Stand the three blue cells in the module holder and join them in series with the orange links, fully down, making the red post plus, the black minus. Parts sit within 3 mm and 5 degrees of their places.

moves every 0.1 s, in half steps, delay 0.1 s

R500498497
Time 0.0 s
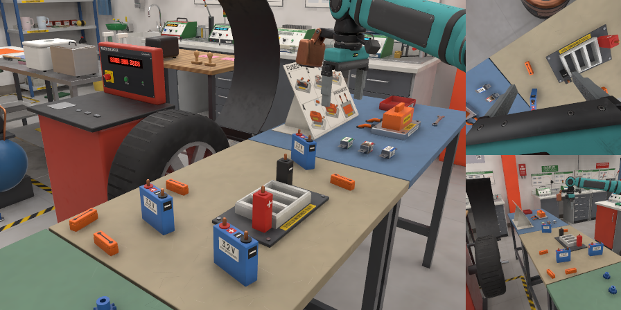C522 R569566499500600500419500441110

E495510
E482535
E466564
E456583
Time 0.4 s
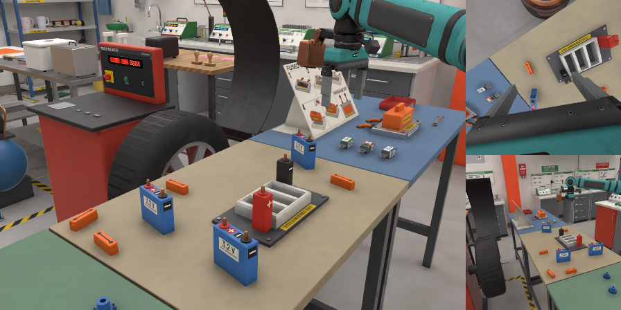C522 R569566498500600500419500441110

E457581
E470557
hold
hold
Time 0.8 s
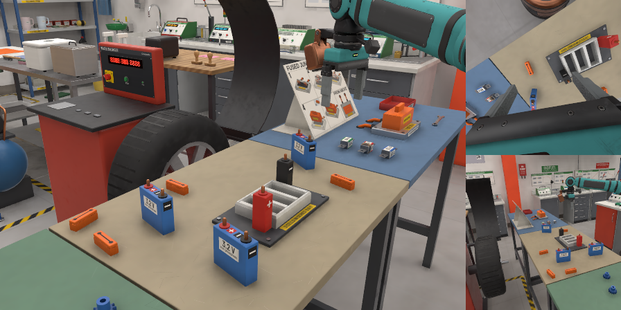C522 R569566498500600500419500441110

hold
hold
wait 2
R499498512500502500500
R496498529500504500500
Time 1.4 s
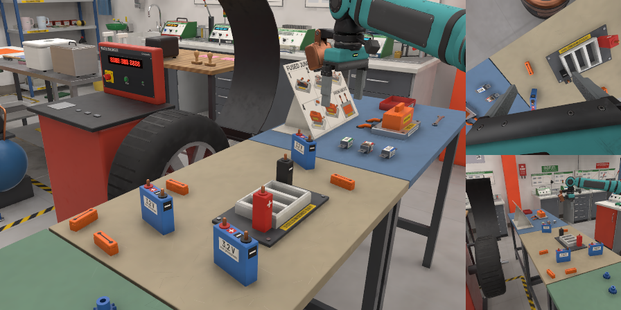C522 R569566499500600500419500441110

R488500563500508500500
R483508596500512500460
R477528623500516500460
R476550638500518500460
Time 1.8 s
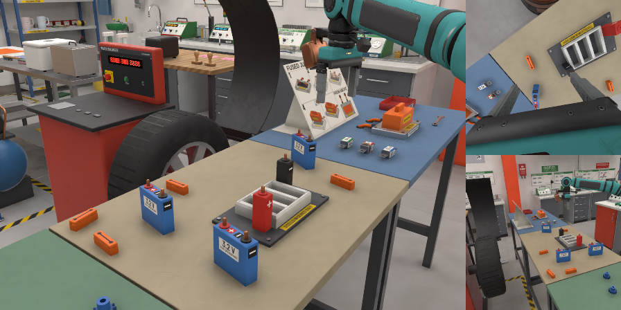C522 R566568512500600500416500446080

R477574640500518500479
R476592635502516501500
R476604631503516499500
R476608628503516499500
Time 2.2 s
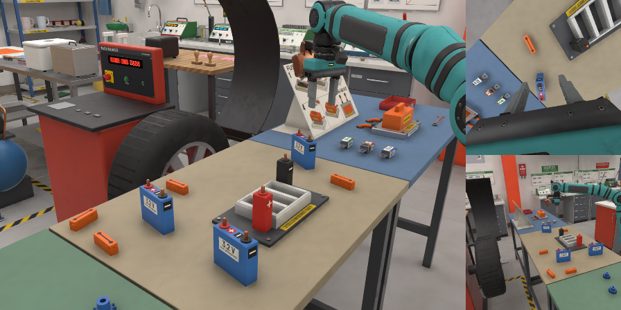C522 R563579532500600499412499453059

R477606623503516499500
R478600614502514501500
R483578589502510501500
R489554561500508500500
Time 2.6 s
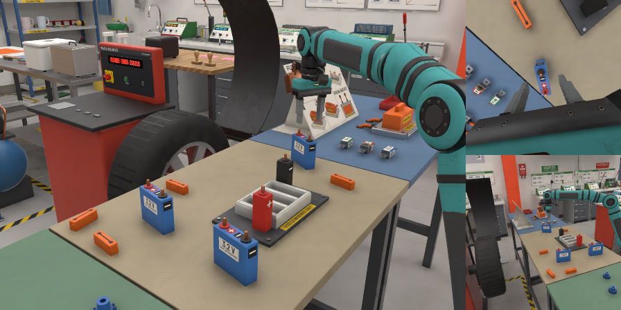C522 R559597553500600500408500461059

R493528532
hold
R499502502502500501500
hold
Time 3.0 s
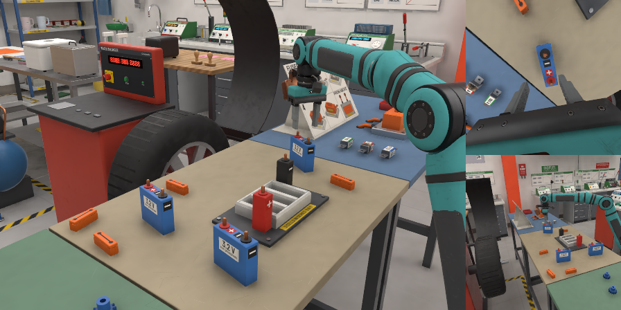C522 R558602559500600500407500464059

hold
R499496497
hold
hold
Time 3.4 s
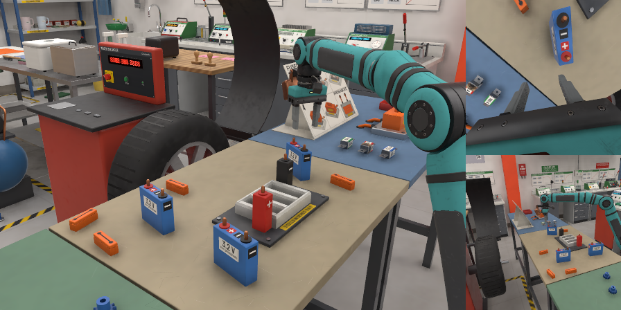C522 R558602559500600500407500463059

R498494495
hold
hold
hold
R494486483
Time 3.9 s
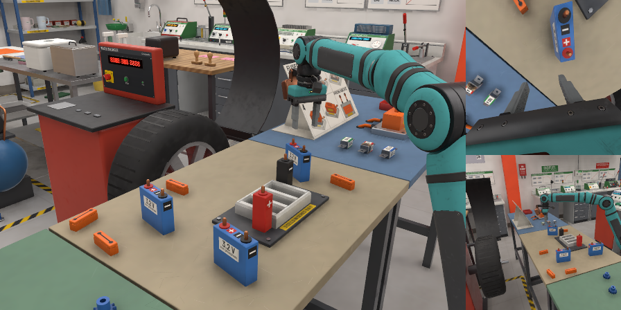C522 R558602559500600500407500463059

R488478461
R474476423
R464484395500502500500
R461506390
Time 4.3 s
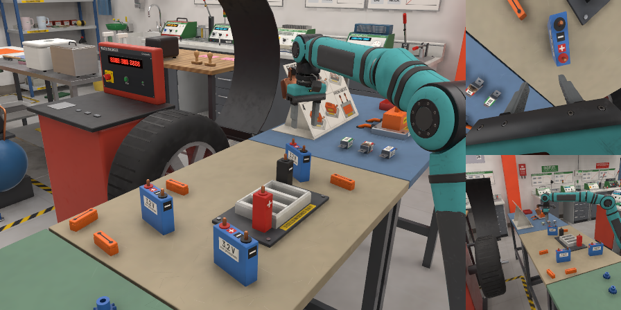C522 R555600552500600500407500464059

R467532403
R478564436
R488586465
R495582485
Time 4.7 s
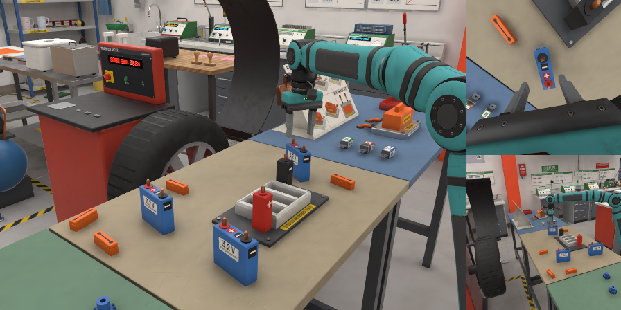C522 R550606537500600500407500464059

R498564495
R500536496
R500516496500500500460
R501504498500500500460
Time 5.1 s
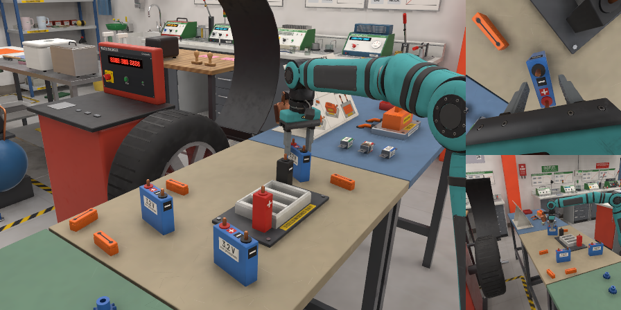C522 R550616537500600500407500464058

R501500498500500500460
R501498498502500501468
R499496497
R499486497
R499468497
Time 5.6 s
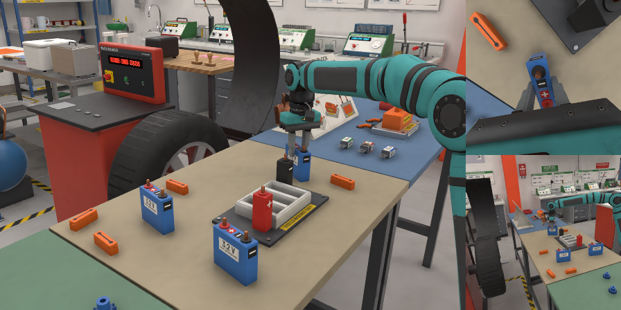C522 R550617537500600500407500464032

R500434496
R499400491
R492372476500494500500
R481358454500488500500
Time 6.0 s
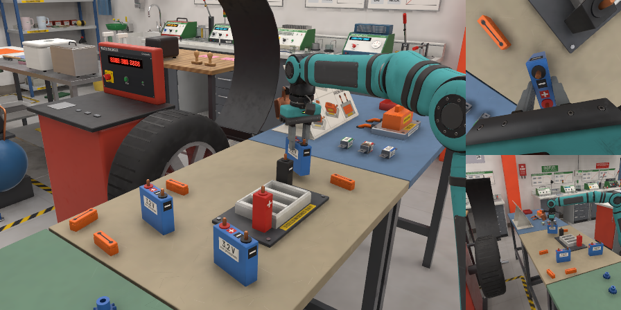C522 R550607536500600500407500464032

R467360420500478500500
R455374390500470500500
R446404366500464500500
R441432351500460500500
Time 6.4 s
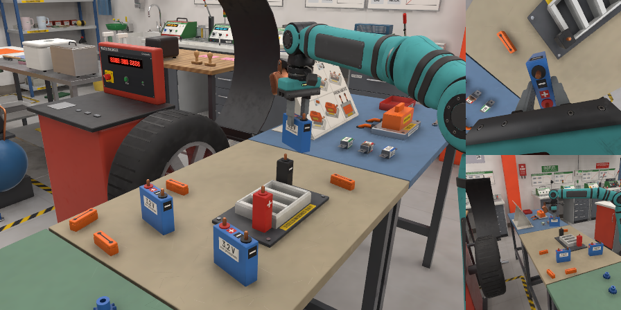C522 R545586524500600500412500453032

R437466344500458500500
R437494344500456500500
R441532352500458500500
R446564366500462500500
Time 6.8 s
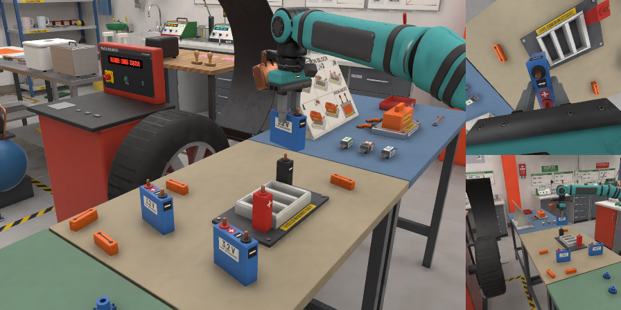C522 R534581499500600501426500433032

R458590396499472501500
R472600427499480501500
R486584459
R496560480
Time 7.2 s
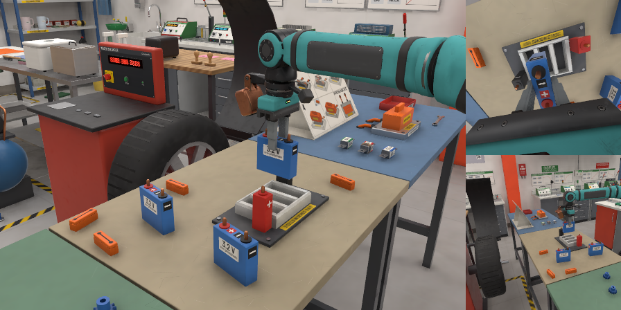C522 R528595483500600500437500422032

R499530493
hold
hold
hold
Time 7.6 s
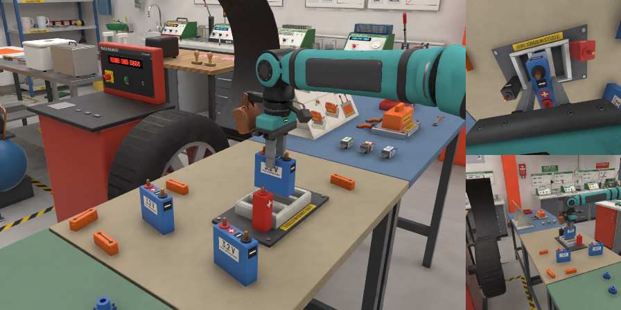C522 R527601482500600500438500422032

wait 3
R504496499
hold
R504496499
hold
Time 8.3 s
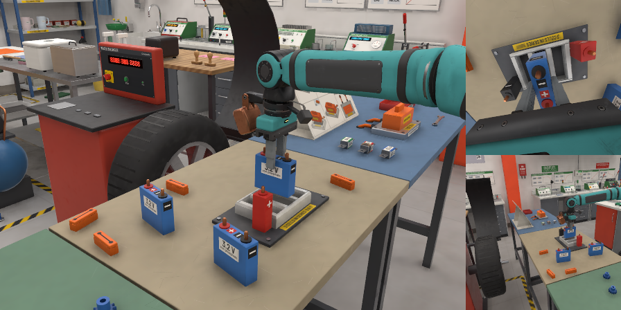C522 R527602482500600500438500422032

hold
R502506499
R502518499
R502530499
R502534499
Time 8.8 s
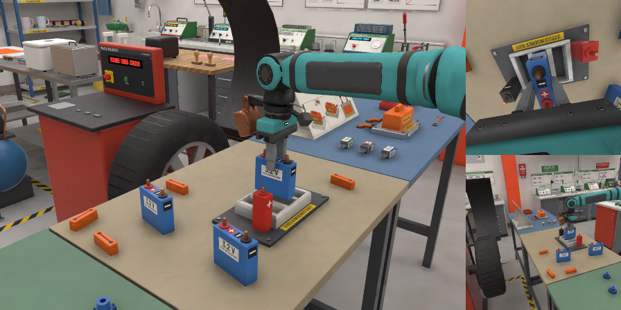C522 R528604482500600500438500422032

R503536498
R503538498
R502536499
R502528499
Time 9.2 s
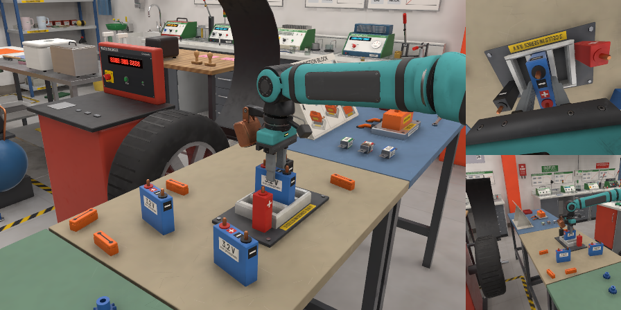C522 R528612482500600500438500422032

R502516499
hold
hold
hold
R502502499500500500510
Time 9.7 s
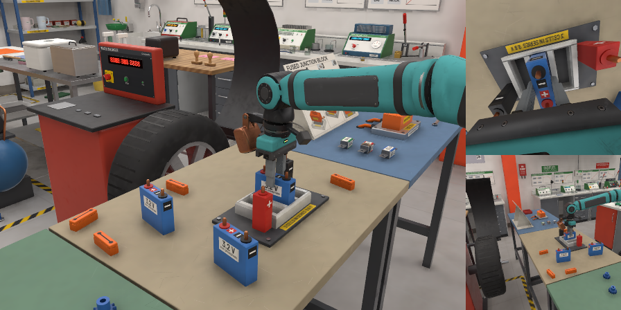C522 R528614482500600500438500422032

R502502499500500500508
hold
hold
R500490497
R500478497
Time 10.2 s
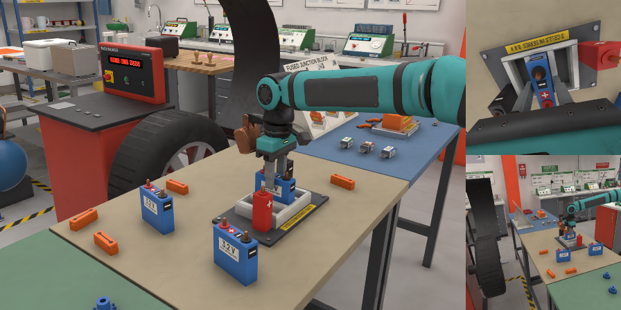C522 R528615482500600500438500422040

R500456497
R502430499
R496414498500492500500
R486414496500482500500
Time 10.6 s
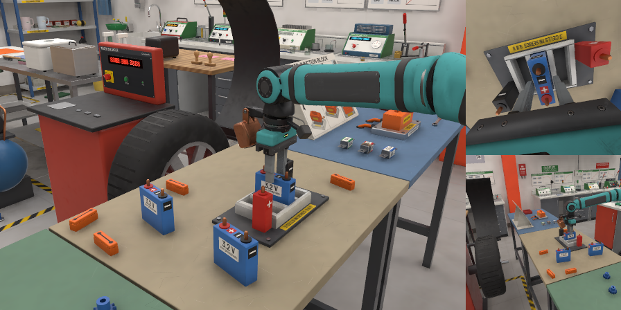C522 R528607482500600500438500422040

R470434491500462500500
R451460487500442500500
R434480483500422500500
R424490482500410500500
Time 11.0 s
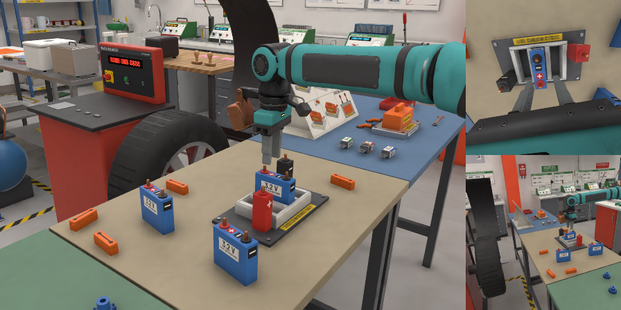C522 R522597481500600500457500410040

R418496479500402500500
R418496477500400500500
R417498477500400500520
R417498477500400500500
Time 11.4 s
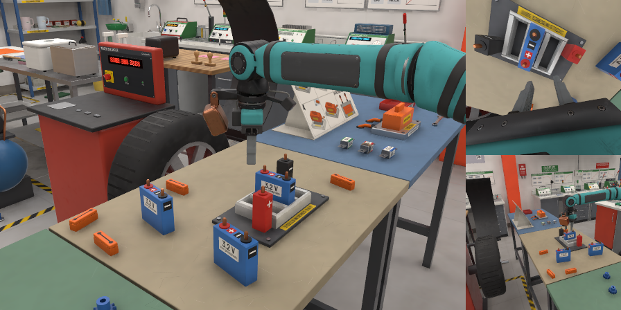C522 R509597477500600500511500401040

R416498479500400500500
R417498479500400500500
R416498480499400502500
R417498479499400502500
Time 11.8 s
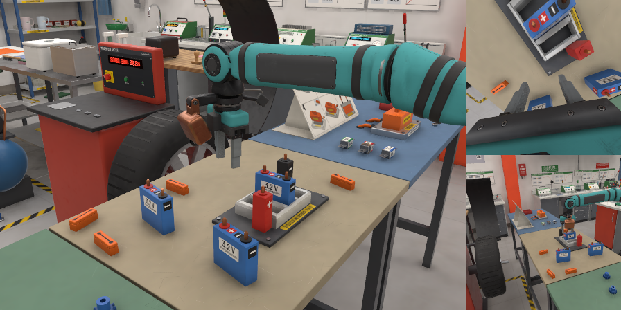C522 R497597474501600501557500418060

R416498479499400501500
R416498478500398500500
R415498478500398500500
R418498480500400500500
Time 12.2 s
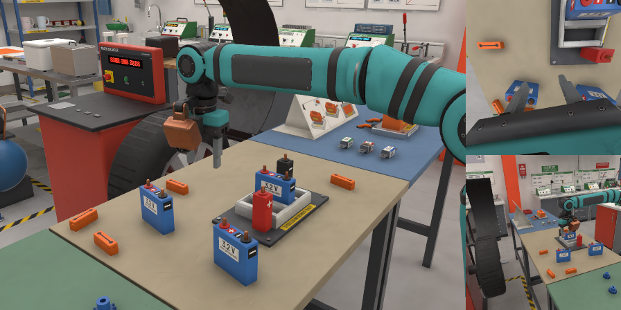C522 R481597471500600500595500469060

R419498479500400500500
R418496480500400500500
R421504479500404500500
R426516482500410500500
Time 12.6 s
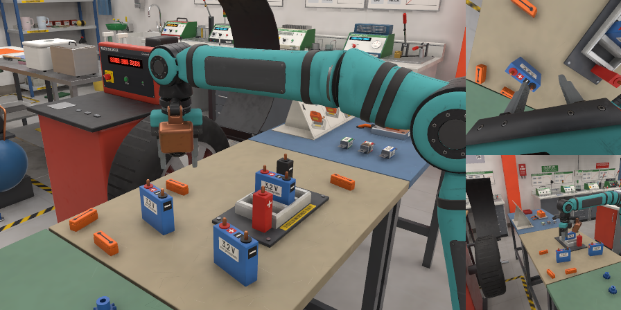C522 R467597467500600501597500525060

R440526484500426500500
R459530489500446500500
R476524492499468502500
hold
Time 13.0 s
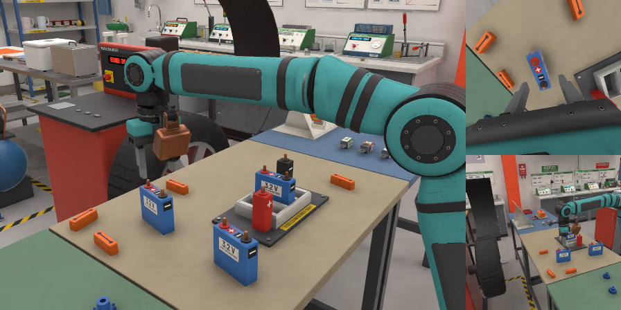C522 R457601465500600501579499561060

R498504499
hold
R503498500500500500500
R503498500
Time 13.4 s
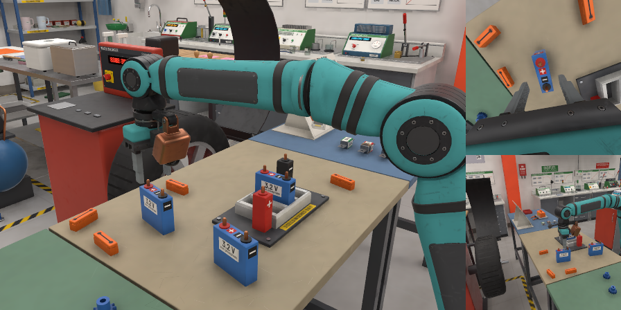C522 R456603465500600500576500565060

hold
hold
hold
R504496501
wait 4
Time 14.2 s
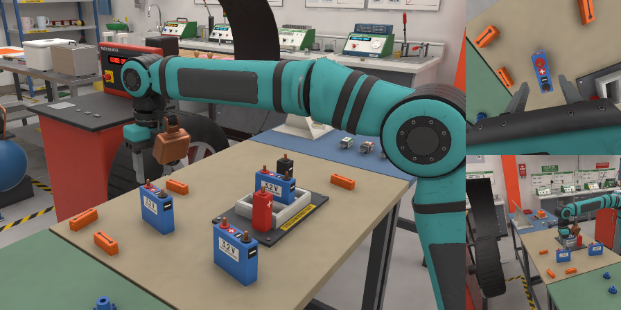C522 R456602465500600500576500565060

R503516500
R503536500
R503560500
R503568500
R503560500
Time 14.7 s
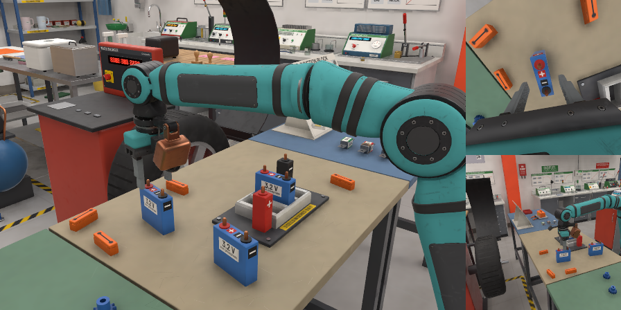C522 R456607465500600500576500565060

R504544498
R504524498
R503510500500500500460
R501502498500500500460
